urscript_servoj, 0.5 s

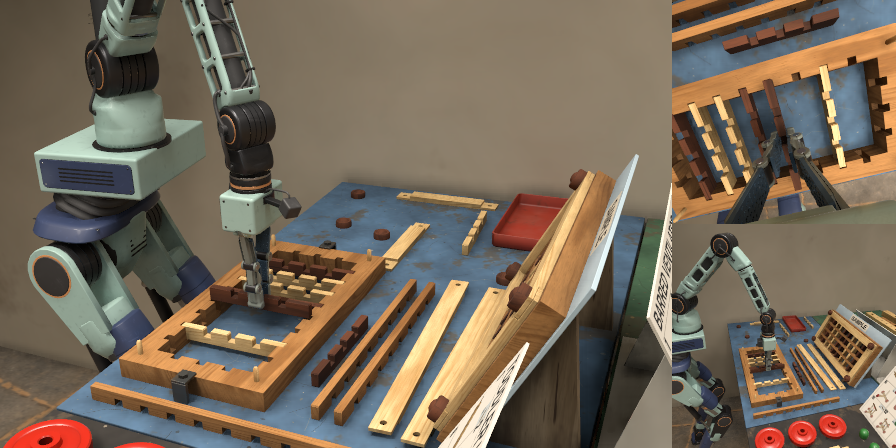R joints 34 36 0 118 -1 26 -26, 382 -237 61, 0 0 -100, -12 -99 0, 11. Torso joints 356. Base. Camera 871 -1296 658, -29 88 -38, 95 30 -3
servoj([0.5991, 0.6345, 0.0087, 2.0547, -0.0168, 0.4531, -0.4598])
rq_move(234)
set_torso([0.356])
set_base([0.000, 0.000, 0.0000])

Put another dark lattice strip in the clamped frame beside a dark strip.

servoj([0.5977, 0.6451, 0.0083, 2.0553, -0.0168, 0.4406, -0.4586])
rq_move(255)
